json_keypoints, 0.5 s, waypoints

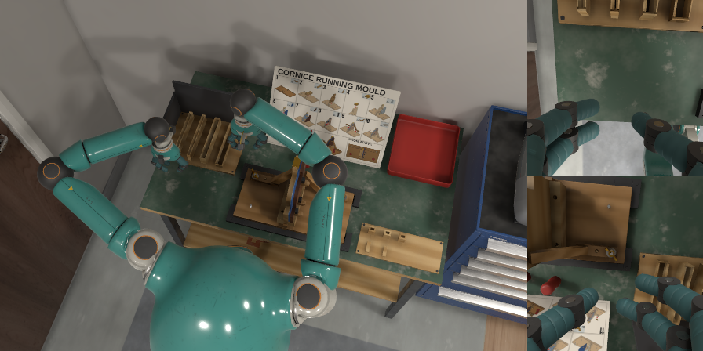R 491 71 268, 0 0 -100, -15 99 0, 24, tips 0 -24 145, 12 26 146, -12 8 146. L 396 303 177, 0 0 -100, 1 -100 0, 28, tips 0 23 146, 12 -22 147, -12 -22 147. Base. Camera -265 -246 1718, 41 15 -90, 28 -96 -3
{"right": {"points": [490.6, 70.5, 388.2, 494.0, 49.0, 268.2, 487.6, 92.1, 268.2], "thumb": [0.0, -23.8, 145.5], "index": [11.5, 25.8, 146.4], "middle": [-11.5, 8.0, 146.4]}, "left": {"points": [396.8, 303.9, 296.8, 396.6, 279.4, 176.9, 396.1, 327.4, 176.7], "thumb": [0.0, 23.4, 145.8], "index": [11.5, -21.9, 146.7], "middle": [-11.5, -21.5, 146.5]}, "base": [0.0, 0.0, 0.000]}

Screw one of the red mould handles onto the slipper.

{"right": {"points": [491.3, 70.9, 388.9, 493.9, 49.3, 269.0, 487.9, 91.6, 268.8], "thumb": [0.0, -24.1, 144.5], "index": [11.5, 26.3, 146.2], "middle": [-11.5, 7.7, 145.6]}, "left": {"points": [397.1, 303.8, 297.4, 397.0, 279.6, 177.5, 396.4, 326.9, 177.3], "thumb": [0.0, 23.3, 145.9], "index": [11.5, -21.6, 146.6], "middle": [-11.5, -21.2, 146.5]}, "base": [8.7, -34.0, -0.001]}
